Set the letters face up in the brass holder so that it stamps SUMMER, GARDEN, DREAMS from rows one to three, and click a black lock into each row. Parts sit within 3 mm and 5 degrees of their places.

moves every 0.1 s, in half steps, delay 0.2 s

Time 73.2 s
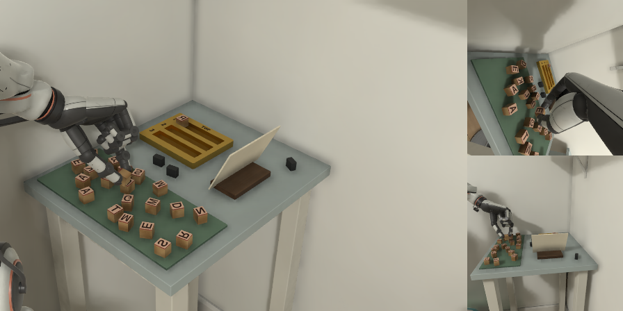C534 R457675490546588487534495594005t521549677i522586678m509562597r486558587l469557578e424563378

R542492496517504528500t499504498m500500499r500500499
R535494495514504522500
R530496493510504517500
R525496493509504516500
R523498492508504514500
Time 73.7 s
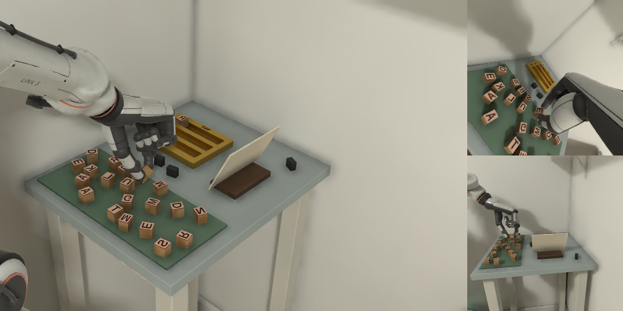C534 R468673491518598501539492592005t520549676i522586678m509562597r486558586l469557578e419564371

R522500490508502514500
R522500490508502514500
R523500487508504514500
R522500486507504515500
R521502484508502518500
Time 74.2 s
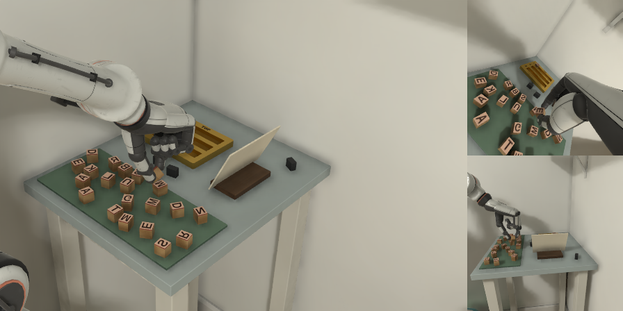C534 R473673489505600508543490590005t520549676i522586678m509562597r486558586l469557578e416564373

R524504480509502520500
R530506473513504525500
R533508466517504532500
R535512456521504537500
R533514448523506540500
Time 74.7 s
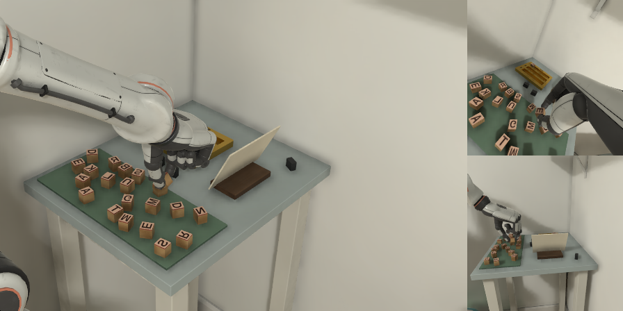C534 R479673485487598517548491587005t520549676i522586678m509562597r486558586l469557578e415564377

R531516442523506540500
R527520442521504537500
R520522447518502531500
R510522458513502523500t501504500
R504520470507500516500
